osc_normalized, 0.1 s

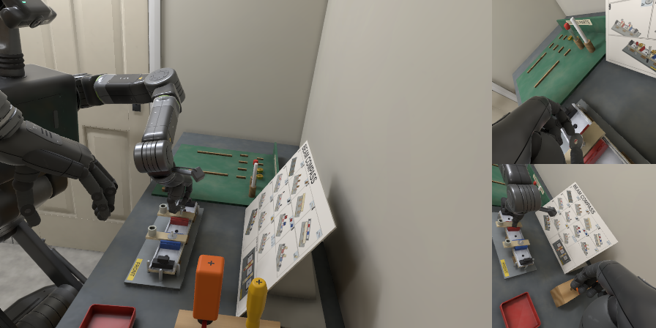R 518 -352 312, 0 0 -100, 64 77 0, 64, tips 14 7 124, 21 86 126, 4 87 126, -13 87 122, -27 89 109. L 491 37 76, -1 0 -100, 0 -100 0, 8, tips 18 -30 107, 18 -62 109, 7 -44 64, -10 -42 58, -22 -41 52. Base. Camera 846 -651 593, -23 87 -43, 94 31 11

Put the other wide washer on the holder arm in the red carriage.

[-0.001, -0.002, 0.000, 0.000, 0.000, 0.000, -0.33, 0.000, 0.000, 0.000, 0.000, 0.000, 0.000, 0.000, 0.000, 0.000, 0.000, 0.000, 0.000, 0.000, 0.000, 0.000, 0.000, 0.004, -0.010, -0.053, 0.020, 0.000, 1.00, 0.000, 0.000, 0.000, 0.000, 0.000, 0.000, 0.000, 0.000, 0.000, 0.000, 0.000, 0.000, 0.000, 0.000, 0.000, 0.000, 0.000, 0.000]
